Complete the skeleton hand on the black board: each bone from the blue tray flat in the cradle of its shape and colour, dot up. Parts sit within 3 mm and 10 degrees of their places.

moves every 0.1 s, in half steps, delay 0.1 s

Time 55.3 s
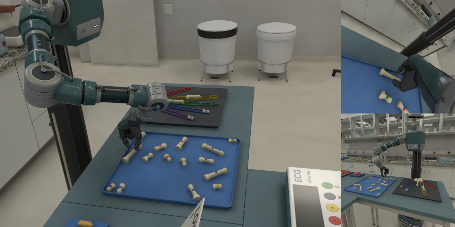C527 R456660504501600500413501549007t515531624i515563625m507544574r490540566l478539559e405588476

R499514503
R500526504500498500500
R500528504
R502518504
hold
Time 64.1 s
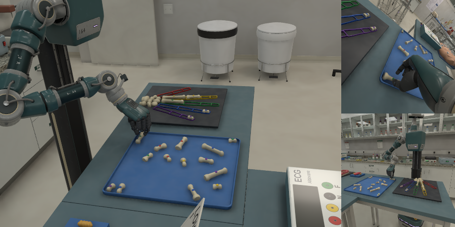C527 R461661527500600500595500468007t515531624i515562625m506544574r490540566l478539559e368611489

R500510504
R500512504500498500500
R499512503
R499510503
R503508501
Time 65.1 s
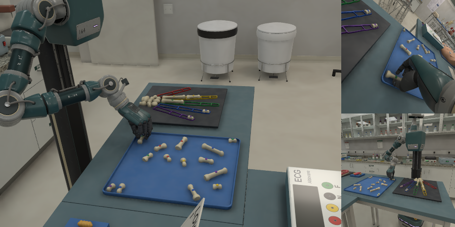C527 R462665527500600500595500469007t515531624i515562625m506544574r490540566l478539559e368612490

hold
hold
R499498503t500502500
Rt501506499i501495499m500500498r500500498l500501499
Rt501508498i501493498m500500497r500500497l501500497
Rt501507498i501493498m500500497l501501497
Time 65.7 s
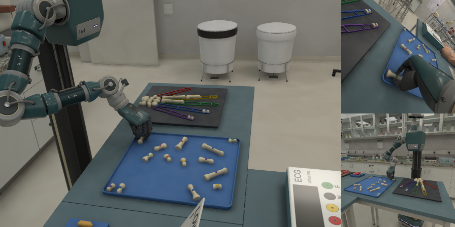C527 R461666527500600500595500469005t515533624i515561625m506544574r490540565l478539559e368612490

Rt500499501i500502501m500500502r500500502l500500501
Rt500502500i500498500m500500501r500500502l500500501
Rt500506498i501494498m500500497r500501498l500500499
Rm500500497r500500497
Rt500508498i501493498m500500497l501501497
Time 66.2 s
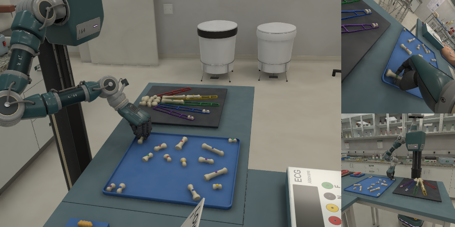C527 R461666527500600500595500469001t515535624i516559624m506544571r490540563l479539557e368612490

R499496503m500500497r500500497l501501498
R499482503l500501498
R503468505500496500500t501507498m500500497r499500497l500500498
R514464520500486500500i501493498m500500497r499500497l500500498
R527466540498474501500
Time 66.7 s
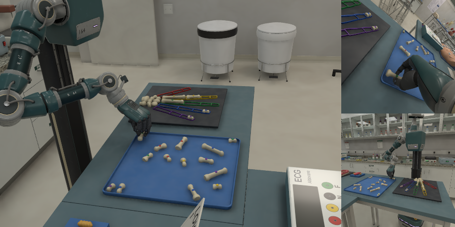C527 R462662528500600500595500470001t515536624i516559625m507544567r490540560l479541554e368611489

R549472568498454501500m500500497r500501498l500501498
R568476590499436498500e590506500
R579482605502426499500
R581488608502422499500m500501499r500502499
R582494612502420499500
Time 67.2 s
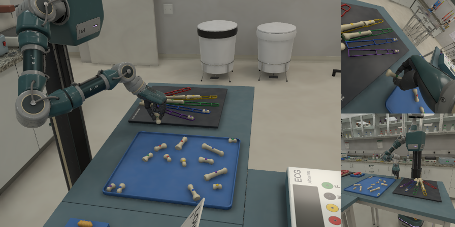C527 R478656548500600500598501520001t515536624i516559625m507544563r490541557l478541551e387613489

R582498612502420499500
R582500612502420499500
R581500610501422497500
R580502606501424497500
R572504599502430499500
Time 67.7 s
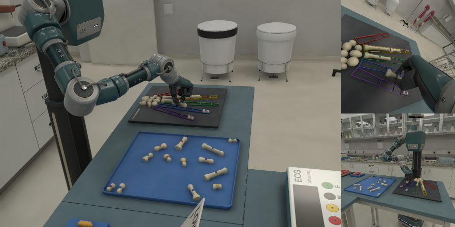C527 R499656575500600499561501579001t515536624i516559625m507545563r490543556l478541551e422609499

R556504578502446499500
R538504553502464499500
R516510526502482499500
R504514509
hold
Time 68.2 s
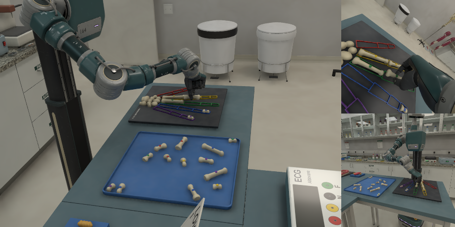C527 R510658590500600500529500596001t515536624i516559625m507545563r490543556l478541551e442605516

R498504501499500498500
hold
hold
R499504503500498500500
R500510500
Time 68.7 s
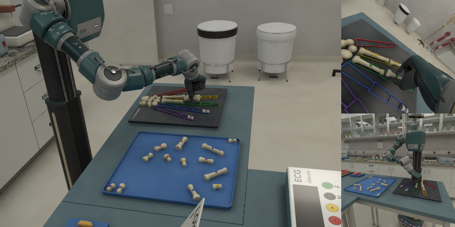C527 R510659589500600500529500596001t515536624i516559625m507545563r490543556l478541551e442605516

R500514500
R498516501
R497514503
R499510503
hold
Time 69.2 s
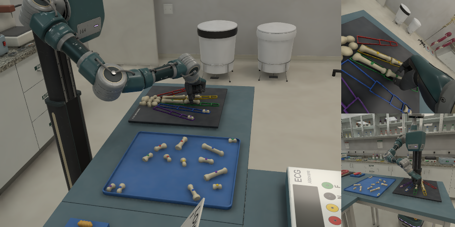C527 R510662589500600500528500596001t515536624i516559625m507545563r490543556l478541551e441607517

hold
Rt501505498i501494498
R498502501500498500500t500502500i500498500
Rt500499500i500501500
Ri500501500
hold
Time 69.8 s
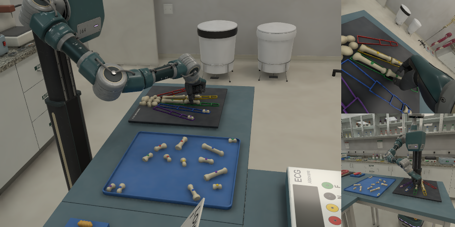C527 R511662589500600500527500596002t516536624i516560625m507545563r490543556l478541551e441607517

R500500500t500499500
R498486501
R497472499500502500500
R490468483500508500500
R478478462498516501500
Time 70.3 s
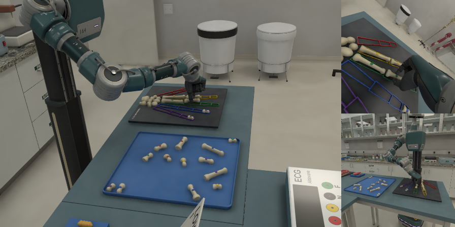C527 R511660589500600500528500596003t515535624i516561625m507545563r490543556l478541551e441606516

R463486429498530501500
R451488404501540502500
R444492387501546502500e403498404
R440494384500548500500e396494412
R440498384500550500500e389492421
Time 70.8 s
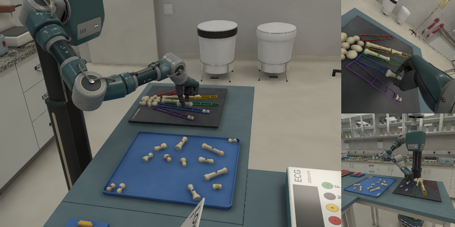C527 R502656573500600500549500587004t515535624i516561625m507545563r490543556l478541551e426606498

R440500384500550500500
R440500384498550501500
R440500384499548503500
R442500384499548503500
R441502382498550501500
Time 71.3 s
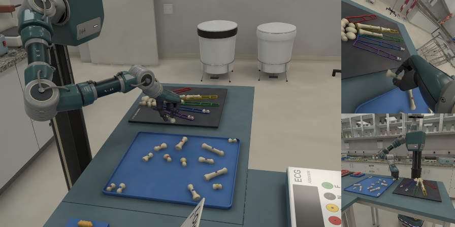C527 R485655539500600500585500553004t515535624i516561625m507545563r490543556l478541551e396602481

R439502383498550501500
R440500384500550500500
R442500384500548500500
R440500384498548501500
R439500383498550501500
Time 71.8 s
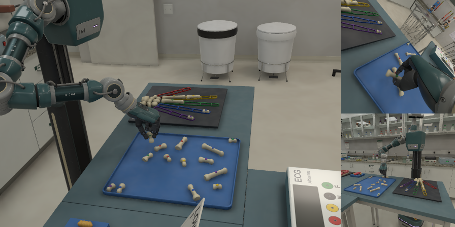C527 R471655511500600501599500516004t515535624i516561625m507545563r490543556l478541551e369591475

R442500384498550501500
R442502384498550501500
R442504384498548501500
R442508388500548500500
R446510397500544500500
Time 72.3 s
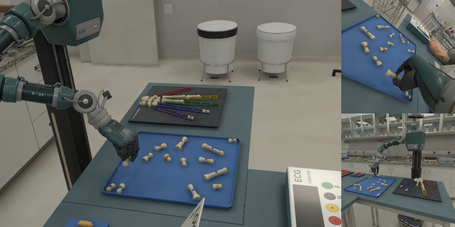C527 R453656477500600500595500468004t515535624i516561625m507545563r490543556l478541551e354577474

R459514420498534501500
R471516447498522501500
R486518475498512501500
R496516495
R500510504
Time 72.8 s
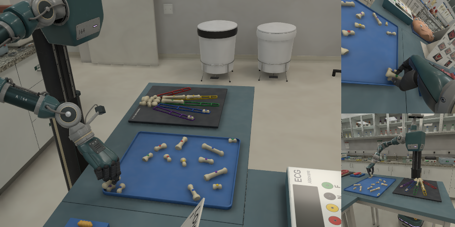C527 R444660458500600500583500444004t515534624i516561625m507545563r490543556l478541551e350572474

R500502504500500500500
hold
hold
hold
hold
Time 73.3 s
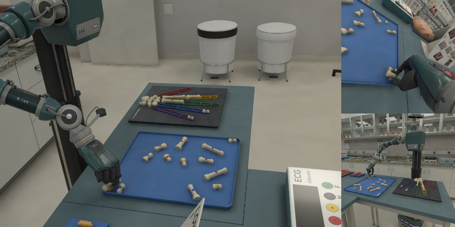C527 R444661459500600500582500443004t515534624i516561625m507545563r490543556l478541551e350573474

Rt500501501m499498512r500498510l501498508
Rt500503501i500497501
hold
Rt500501500i500497500m500501503
Rt500505498i501496498m500501500
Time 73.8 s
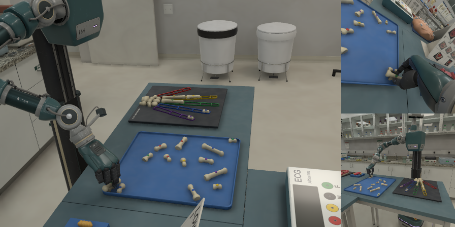C527 R444661459500600500582500443001t515535625i516560626m506543574r490540565l479539559e350573474

R499498503t500508497i501494497m500500497r500500497l500500498
R499488503
R501478506500498500500t501508497i501492497m500500497r500500497l500500497
R508474523500490500500m500500497r500500497
R519480542500482500500t501508497m500500497r500500497l501501498
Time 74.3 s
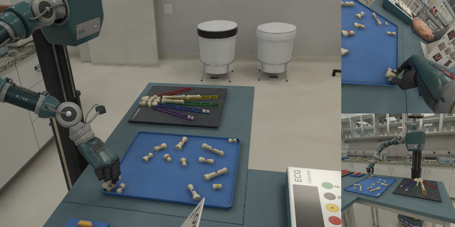C527 R444658459500600500583500444000t515537624i516559625m506544571r490541563l479539557e350572474

R534486575500472500500m500500497r500500497l501501498e514508496
R546490600500462500500t501509498m500500497r500500497l500501498e523526498
R556490617500454500500e530540499
R556494622500450500500m500500497r500501497l500500498
R559496623499450498500
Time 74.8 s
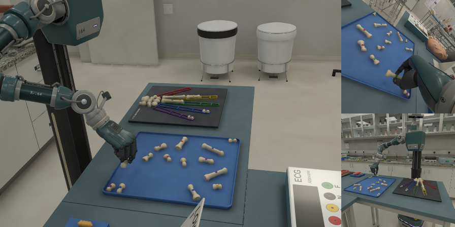C527 R455655481500600500596500473000t515537624i516559625m506544567r490541559l479541554e355577474

R559498623500450500500m500500497l500501498
R557498624502450499500
R559498623502452499500m500501498r499501499l500501499
R559498623500452500500
R559498623500450500500
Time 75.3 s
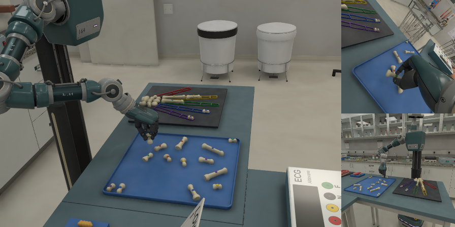C527 R471655512500600500599500517000t515537624i516559625m506545563r490542556l478542551e370592475

R556498622501450497500e598538521
R556500622501452497500
R556498622500452500500
R559498623500452500500
R559498623500450500500
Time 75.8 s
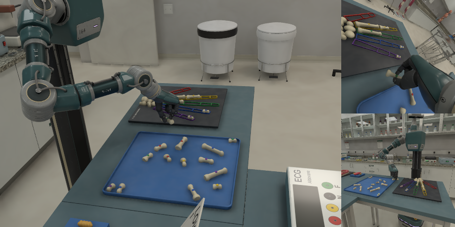C527 R487655543500600500582500558000t515537624i516559625m506545563r490542556l478542551e397603482

R556498622502450499500
R558498621502452499500
R558500621501452497500
R554502618499454498500
R550502609499458498500
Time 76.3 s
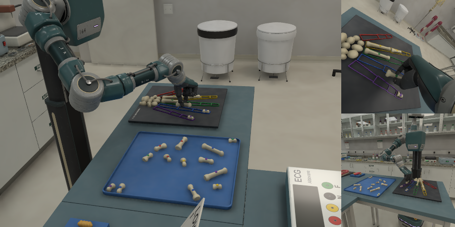C527 R501655571500600500553500585000t515537624i516559625m506545563r490542556l478542551e427606499

R538504584500466500500
R526504556502476499500
R511510528
R502514510
hold
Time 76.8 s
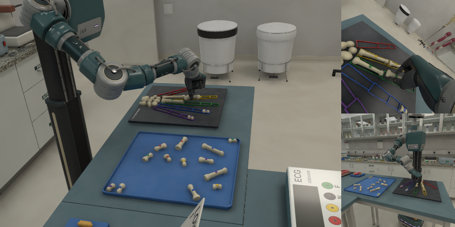C527 R510657590499600500529500596000t515537624i516560625m506545563r490542556l478542551e442605516

hold
R498500501
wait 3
R499504498500502500500
R498510496500506500500
R499516498
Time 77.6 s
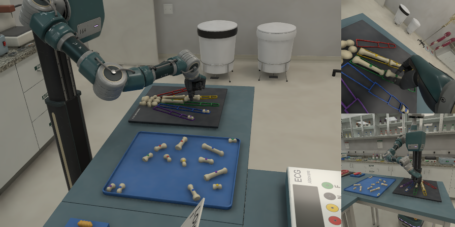C527 R510659590500600501529500596000t515537624i516559625m506545563r490542556l478542551e442606516

R498516501
R499514503
R499510503
hold
hold
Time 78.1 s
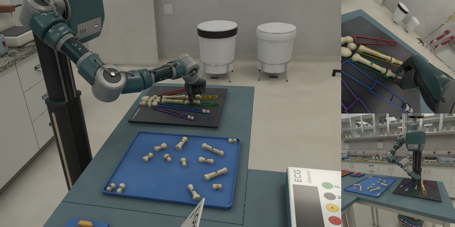C527 R510662589500600501531500595000t515537624i516559625m506545563r490542556l478542551e440607517

Rt501507498i500494499r500501500
Rt500502499i500498499
Rt500499500i500501500r500499500
Rt500499500i500502500r500499500
Rt500499500i500503500
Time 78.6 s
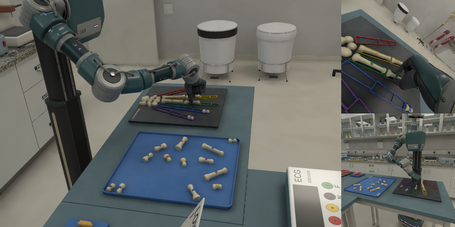C527 R510662589500600501531499595002t515535625i516559625m506545563r490543556l478542551e440607517

R499498503t500498500i500504500
R499484503t500493500i499508501m500500502r500500501l500499501e506488495
R497470499t500492500i499509501m500501504r500498503l500498504
R490468483497506499500t500495500i499504501m500499507r500499506l500499503
R480480461497514499500i500499500m500497506l501499506
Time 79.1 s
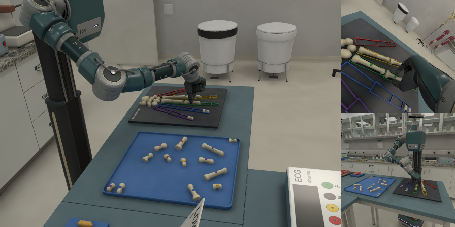C527 R510659589500600501531500595012t515529625i515566625m506545565r490541558l478541553e441605515

R467486429498524501500i500498500m500498505r500500503
R458490403500532500500m500499504r500500502l501499504
R450492386500538500500r500500502
R448494381500540500500r500500502
R446498382500540500500m500501501r500500502
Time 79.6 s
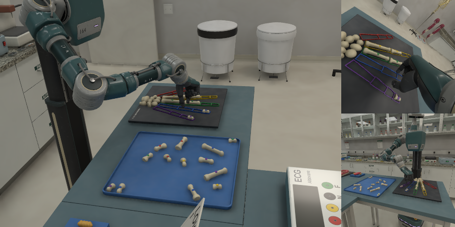C527 R502656569500600499552500585012t515527625i515567626m506543573r490540564l479539559e426605498

R448500383498540501500m500501501r500500502e400480431
R449500385499540503500
R448500383499540503500
R448500383500540500500
R446500382500540500500
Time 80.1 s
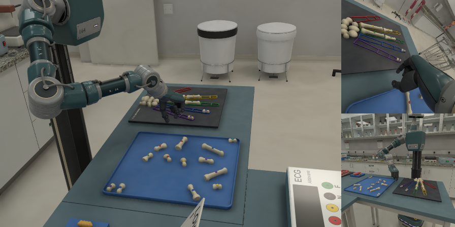C527 R488655538500600500579500561013t515527625i515567626m506543574r490540566l479539559e399601481

R448500383498540501500
R448502383498540501500
R448500383500540500500
R448500381500540500500
R448500383498540501500
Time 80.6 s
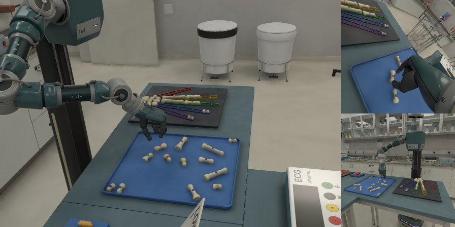C527 R474655507500600500596500529013t515527625i515567626m506543574r490540566l479539559e375590474

R448500383498540501500
R448502383498540501500
R447504384500540500500
R449508389500538500500
R454510396498536501500
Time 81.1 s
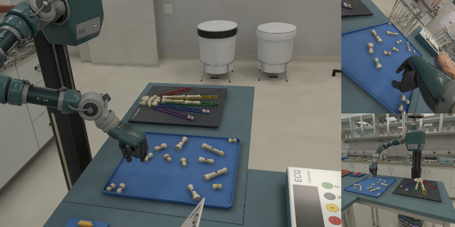C527 R460656476500600500600500494013t515527625i515567626m506543574r490540566l479539559e359578473

R465514419498528501500
R476516447500520500500
R486518475
R495516494
R500510504498500501500
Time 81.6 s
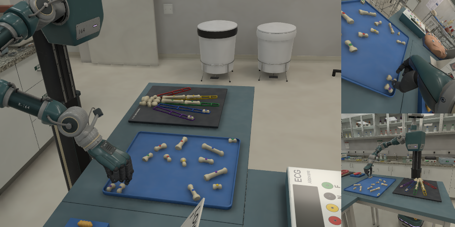C527 R452659457500600500596500472013t515527625i515567626m506543574r490540566l479539559e355574473

hold
hold
hold
R500512504t500502500i500498500e510504498
R502526504t500507499i500494499m500500499r500500499l500500499
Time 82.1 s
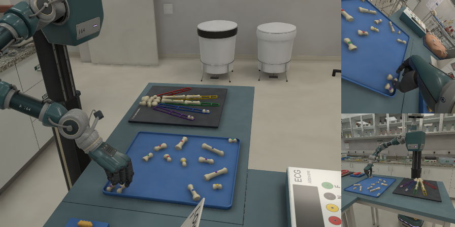C527 R451661457499600500596501472013t515527625i515567626m506543574r490540566l479539559e355575473

R502524504t500503500i500498500m500500501r500500501l500500501
R500516504t500503499i500497499m500500501r500500499l500500501
Rt500499500i500501500m500500501r500500501l500500501
R500502504
hold
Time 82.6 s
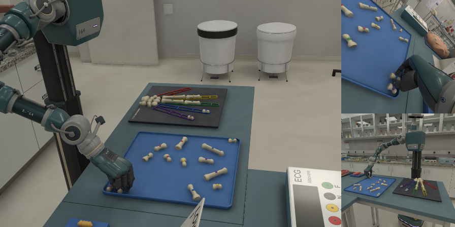C527 R452666457500600500596500472007t515531624i515563625m506543574r490540566l479539560e357577473

hold
Rt500504500i500497500
hold
R497500503500498500500t500504500
R497500503t500504500i500497500
Rt500504500i500497500
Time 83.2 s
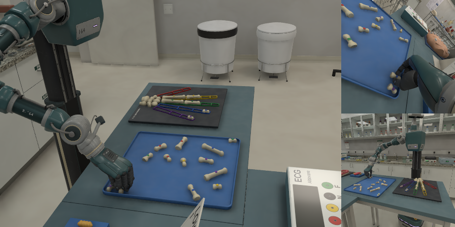C527 R452666457500600500596500473002t515535624i516561625m506543574r490540566l478539560e357577473

Ri500497500
Rt500504500i501496500
Rt500502499i500497499r500500499l500500499
Rt500506498i501493498m500500497r500500497l501500497
R498500505
R500484504t501507498i501493498m500500497r500500497
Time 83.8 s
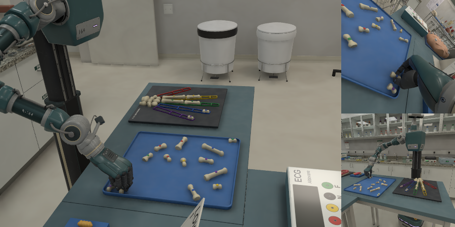C527 R452665457500600500596500473000t515537624i516559625m506543574r490540565l479539559e357577473

R501470506t501507498m500500497r500500497l501500497
R509460520500494500500m500500497r500500497
R520464544502486499500m500500497r500500497
R538470573500476500500m500500497r500500497l500501498
R551476597500468500500
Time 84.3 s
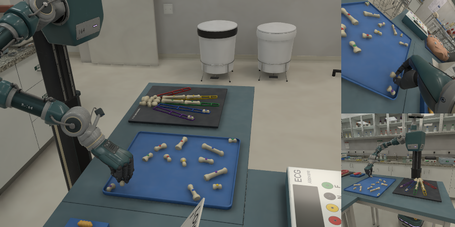C527 R454659461500600500597501477000t515538624i516558625m507544569r490540561l479539555e356575472

R559482614500464500500m500500497r500501498
R561488619502462499500l500501499
R560494622502460499500
R560498620500460500500
R560498620499460498500m500501499r499501499e572544509
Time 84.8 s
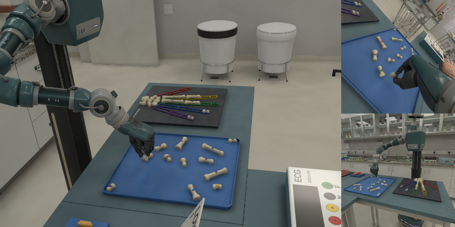C527 R469655488499600500600500508000t515538624i516558625m507544565r490541558l479541553e367585473

R561498619499460498500
R561498619500460500500
R561500619502460499500
R559498618502460499500
R559498618500462500500
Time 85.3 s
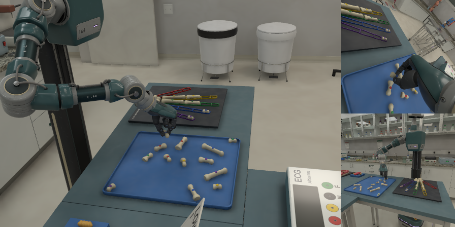C527 R485655518500600500590500543000t515538624i516558625m507545565r490541558l479541553e389596477

R561498619500462500500
R561498619500460500500
R559500618499460498500e605510557
R559500618501462497500e604504564
R557502615502464499500
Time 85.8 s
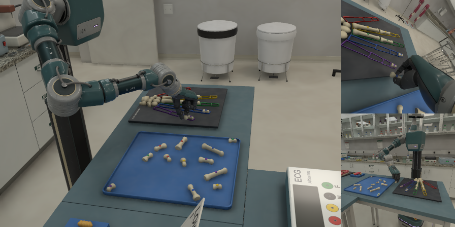C527 R502656549499600500569501572000t515538624i516558625m507545565r490541558l479541553e416603489

R553502606500466500500
R540504583499472498500
R528506556499482498500
R512510525501492497500
R502514510
